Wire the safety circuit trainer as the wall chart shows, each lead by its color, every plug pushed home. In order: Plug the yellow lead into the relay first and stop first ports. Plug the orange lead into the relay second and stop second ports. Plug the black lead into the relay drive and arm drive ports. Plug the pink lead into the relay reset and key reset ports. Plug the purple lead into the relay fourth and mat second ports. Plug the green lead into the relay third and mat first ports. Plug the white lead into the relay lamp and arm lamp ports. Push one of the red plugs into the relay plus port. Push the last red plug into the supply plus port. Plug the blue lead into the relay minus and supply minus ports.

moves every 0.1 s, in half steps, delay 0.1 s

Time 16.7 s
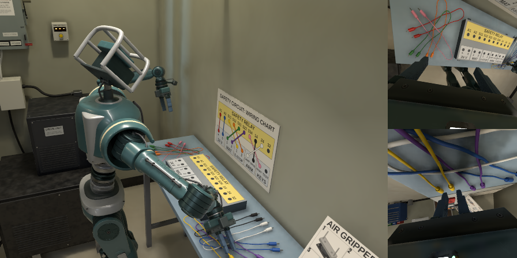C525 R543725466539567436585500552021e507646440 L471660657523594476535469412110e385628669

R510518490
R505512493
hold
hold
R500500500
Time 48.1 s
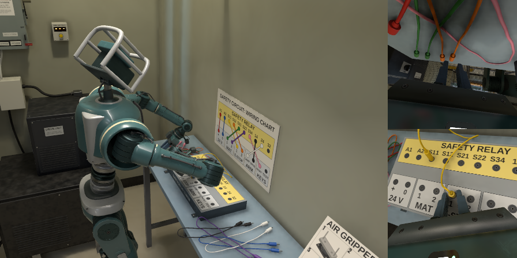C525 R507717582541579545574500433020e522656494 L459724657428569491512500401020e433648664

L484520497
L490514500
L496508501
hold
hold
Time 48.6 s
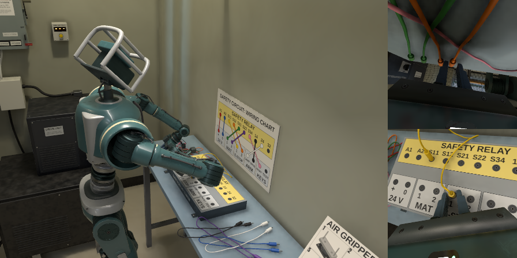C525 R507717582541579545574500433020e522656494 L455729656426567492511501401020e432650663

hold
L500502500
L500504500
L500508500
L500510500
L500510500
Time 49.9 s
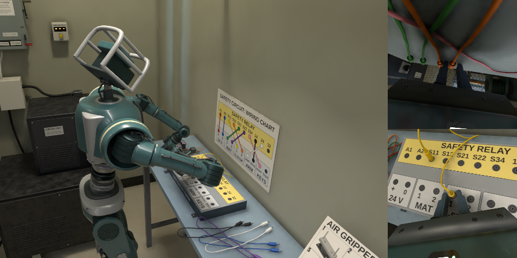C525 R507717582541579545574500433020e522656494 L455730656426567492511501401020e432651663

hold
hold
hold
hold
hold
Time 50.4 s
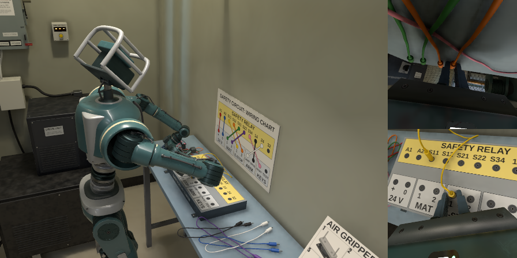C525 R507717582541579545574500433020e522656494 L455730656426567492511501401012e432651663

hold
hold
R497494495 L500494500
R492484490 L500484500
R486468485 L502470500500500498500
R483450481 L504456501501500494500
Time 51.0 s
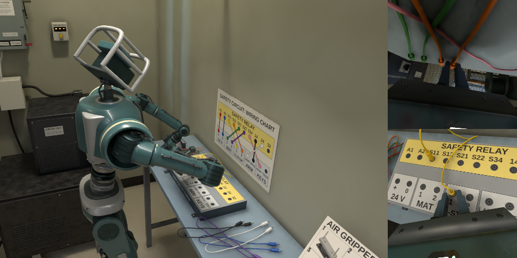C525 R506714580541579545574500433020e522655493 L455727656427567492511501401012e432650663

R483428483498500502500e513462494 L510438504502502488500
R486410485498500502515e514450502 L513422504503504484500
R487398492498500502500e515442507 L517408507503504480500
R486394498498500502500e512442514 L519402509504504476500
R485394507498500502500e507438528 L523398510504504474500
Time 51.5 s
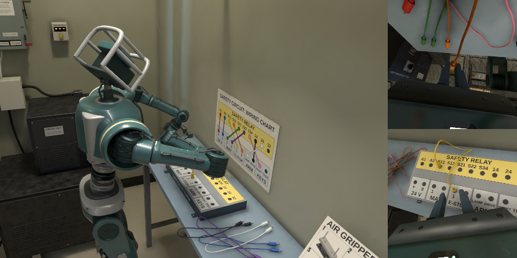C525 R502692576540580544574500433035e525645492 L458707658437578496508502400012e423640668

R483398517498500502500 L523398510505506472500
R482402523498500502500 L525398510505506472500
R484408524498500502500 L525396510507506473500
R487430518 L525394510507506471500
R492456513 L525396510505506470500e476456500
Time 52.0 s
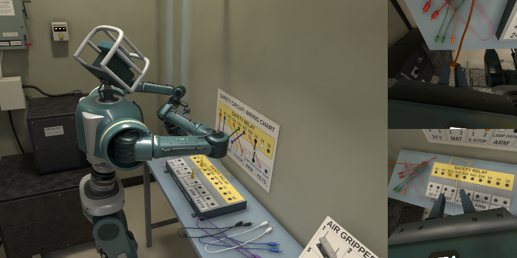C525 R497665581539581543574500433035e526629501 L465679661460592504504506400012e413629671

R497478508500500500500 L525396510505504470500e476454500
L525396508505504472500e482464499
L525396510507506471500e486468498
L525398510507506471500e489466496
L525396510507506471500e493464495
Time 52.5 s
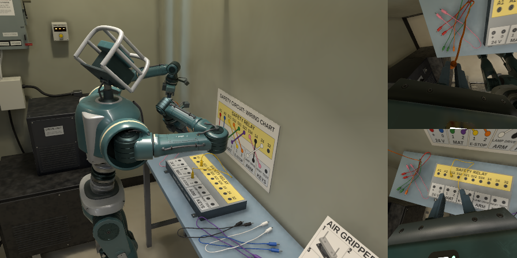C525 R497662582539582543574500433035e525626504 L471651663487599511501511401012e407619671

L527394511507506471500e497460493
L527396511509506473500e497458491
L526396513509506471500e502458490
L526396513509506471500e498460489
R500498500 L526394513511506471500e500460488
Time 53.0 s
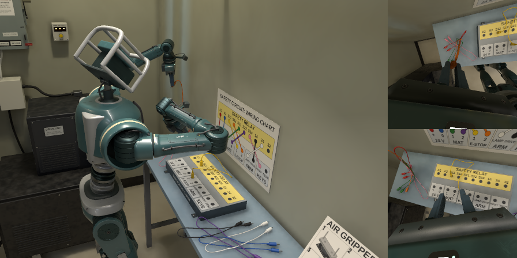C525 R497661582539582543574500433035e525626504 L478622666514597518500518402012e406608669

L525394510511506471500e506462487
L525396510511504471500
L526396513511504471500
L526396513511506471500
L525394510511506469500
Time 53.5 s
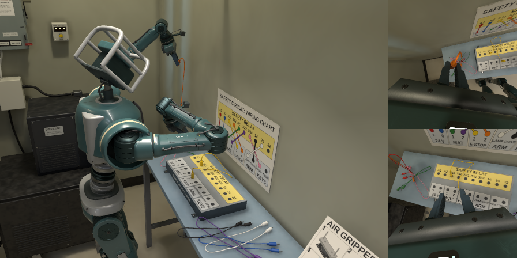C525 R497661582539582543574500433035e525626504 L485594669540588525501527404012e409598666

L525394510511504469500e509464481
L524394512511504471500e512458478
L526394513511506471500
L527396511511506471500
L525402510511504473500
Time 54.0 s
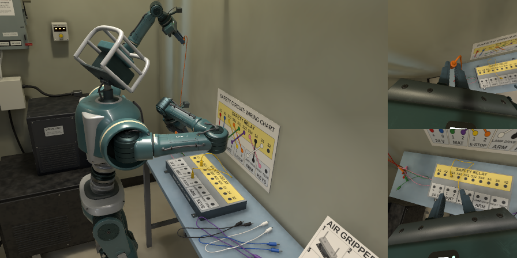C525 R497661582539582543574500433035e525626504 L492565672563572530504536407012e413588660

L519416509510502477500
L515432507507502481500
L511454506505502485500
L507470505504502489500
L504486503
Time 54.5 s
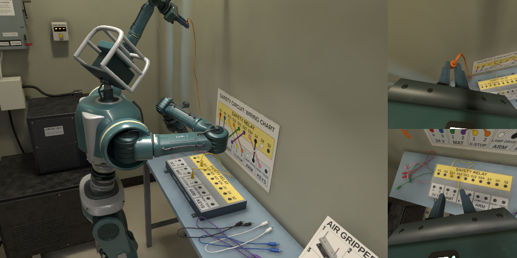C525 R497661582539582543574500433035e525626504 L496547674575558532508541409012e418581655

hold
hold
L500500500
hold
hold
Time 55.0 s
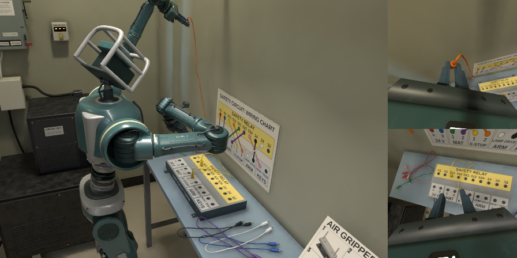C525 R497661582539582543574500433035e525626504 L497545674576556532508541409012e418580654

hold
hold
hold
L501500492
L501500484498502500500e494498499
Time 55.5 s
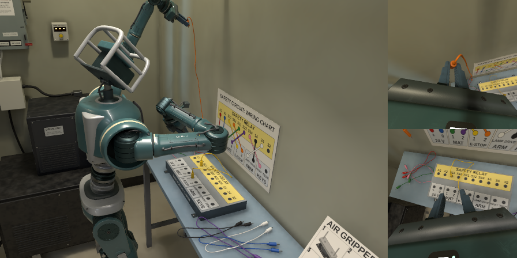C525 R497661582539582543574500433035e525626504 L497545674576556532508541409012e418580654

L503500472494504499500e494496499
L503500462492504499500
L503500448492504499500
L505502438492504499500
L507500424490506498500
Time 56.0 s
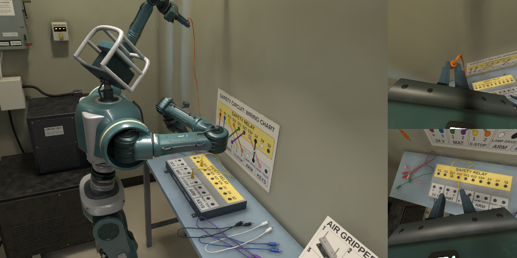C525 R497661582539582543574500433035e525626504 L497546664577557527506536407012e417580654

L507500414486508498500
L506502404484508497500e504492490
L508502396485510495500e506490489
L508500392485510495500e512488488
L508500394484510497500e517488487
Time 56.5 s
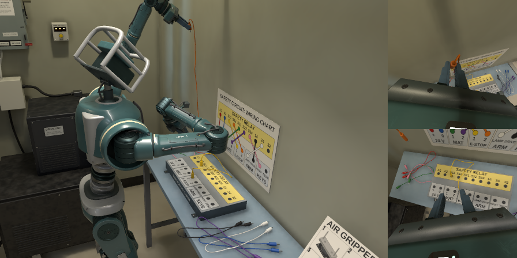C525 R497661582539582543574500433035e525626504 L499546639581557514500524403012e419578652

L508500394484510497500e517486483
L508500396484508497500e518486481
L507500402484508497500e518486481
L506500408487508496500
L505500422489506496500
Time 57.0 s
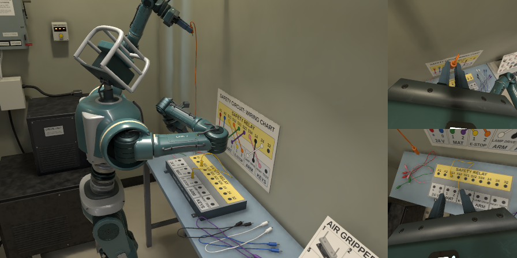C525 R497661582539582543574500433035e525626504 L501547611583556500493510401012e423574647

L506502432490506498500
L506502444492506499500
L504500456492504499500
L501500468
L501500480496502499500
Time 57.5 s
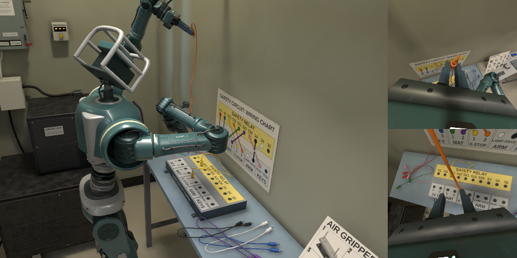C525 R497661582539582543574500433035e525626504 L502547595583555492489502401012e428572643

L502500490
L500500498
hold
hold
hold
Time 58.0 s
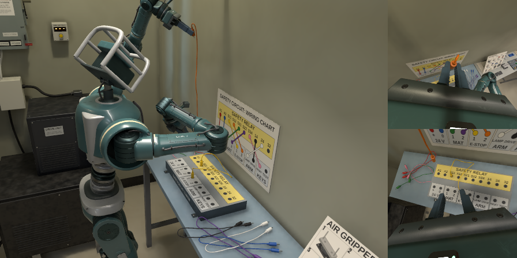C525 R497661582539582543574500433035e525626504 L502547593583554491488501401012e428572642

L500500500
hold
hold
hold
hold
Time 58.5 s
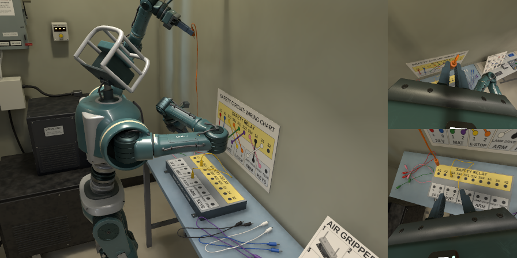C525 R497661582539582543574500433035e525626504 L502547593583554491488501401012e428572642

hold
hold
hold
hold
hold
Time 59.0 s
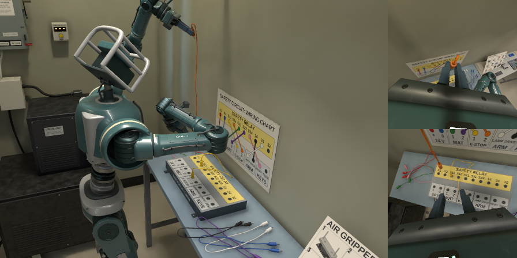C525 R497661582539582543574500433035e525626504 L502547593583554491488501401012e428572642

hold
hold
hold
hold
hold
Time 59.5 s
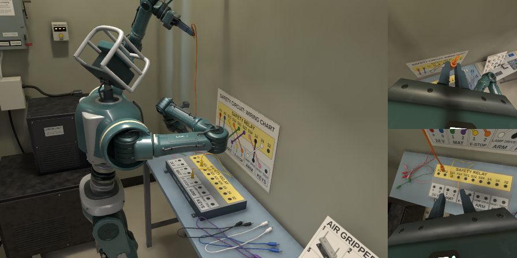C525 R497661582539582543574500433035e525626504 L502547593583554491488501401012e428572642

hold
hold
hold
hold
hold
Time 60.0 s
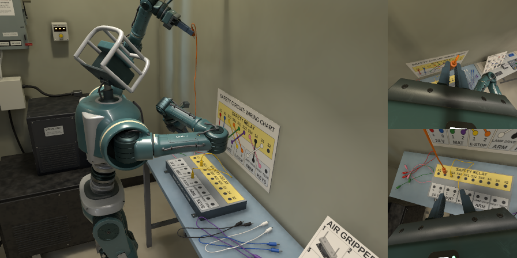C525 R497661582539582543574500433035e525626504 L502547593583554491488501401012e428572642

hold
hold
hold
hold
hold
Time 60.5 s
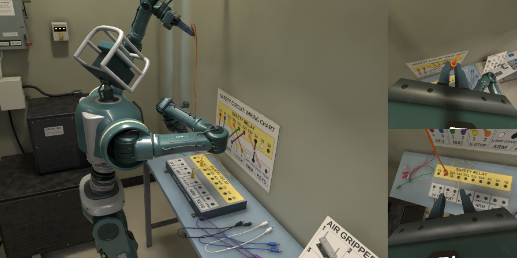C525 R497661582539582543574500433035e525626504 L502547593583554491488501401012e428572642

hold
hold
hold
hold
hold
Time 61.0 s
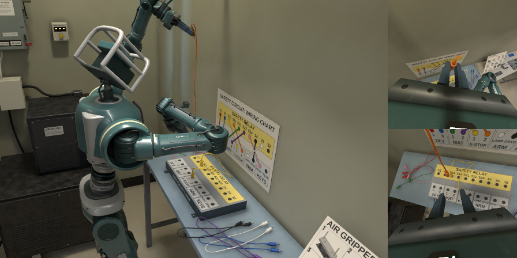C525 R497661582539582543574500433035e525626504 L502547593583554491488501401012e428572642

hold
hold
hold
R506510511
R514522525
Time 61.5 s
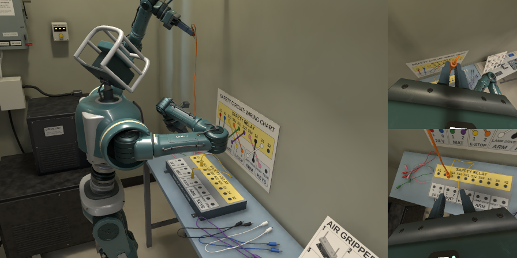C525 R497661583539582543574500433035e525626504 L502547593583554491488501401012e428572642

R521534540500500502500
R524540547
R529542544e495518515
R530540538500498500500e496514511
R531538534
